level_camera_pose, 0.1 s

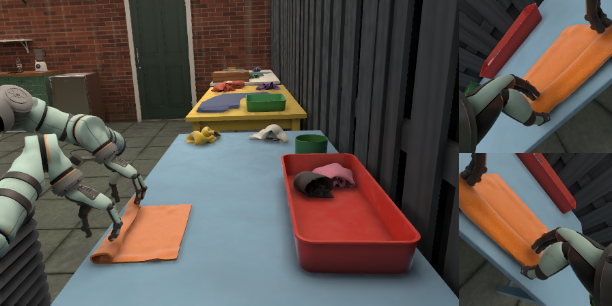R -290 378 702, -7 100 0, 100 7 -5, 38, tips 12 14 104, 17 65 105, 3 65 105. L -282 377 880, -7 100 0, -100 -7 4, 38, tips 12 -15 105, 18 -64 106, 4 -65 106. Base. Camera 425, -1 29 96, 100 4 0
R427594426493600500600507495038t500500500i500500500m500500500 L430594470493600500400493504038t500500500i500500500m500500500 B500500500

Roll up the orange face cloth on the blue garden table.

R426596426501600500600499495038t500501500i500499500m500499500 L428596470500600500400500504037
